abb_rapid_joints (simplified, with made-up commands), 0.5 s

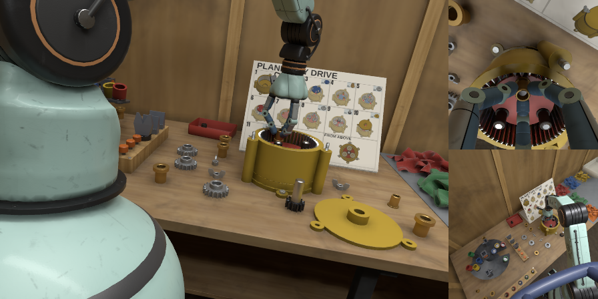R joints 31 38 87 6 49 59, 469 -289 116, 0 1 -100, -8 -100 -1, 15, tips 0 -16 146, 14 7 146, -13 7 146. Torso joints 268. Base. Camera -334 -211 342, 93 7 -35, 12 -99 12
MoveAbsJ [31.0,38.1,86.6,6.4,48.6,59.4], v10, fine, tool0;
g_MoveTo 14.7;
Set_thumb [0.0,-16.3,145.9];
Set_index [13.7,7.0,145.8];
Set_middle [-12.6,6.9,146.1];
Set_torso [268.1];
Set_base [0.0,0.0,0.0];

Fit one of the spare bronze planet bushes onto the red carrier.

MoveAbsJ [31.0,38.6,86.7,6.5,47.9,59.4], v20, fine, tool0;
g_MoveTo 0.3;
Set_thumb [0.0,-10.9,143.9];
Set_index [7.7,3.6,142.8];
Set_middle [-6.1,3.0,142.9];
